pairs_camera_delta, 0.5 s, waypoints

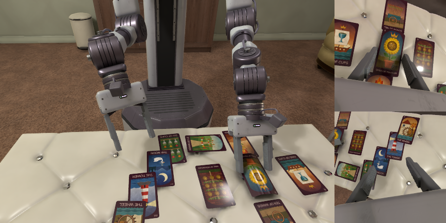R -80 73 484, 30 95 6, -87 30 -40, 79. L 223 148 494, 5 100 0, -100 5 -8, 65. Camera 440, 1 -79 -61

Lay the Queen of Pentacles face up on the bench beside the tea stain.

R: position x=+41 y=-11 z=+7 rotation rx=+0.6 ry=-27.9 rz=-21.7 | L: position x=-64 y=-65 z=-2 rotation rx=-0.2 ry=+27.5 rz=+20.8 grip=-1
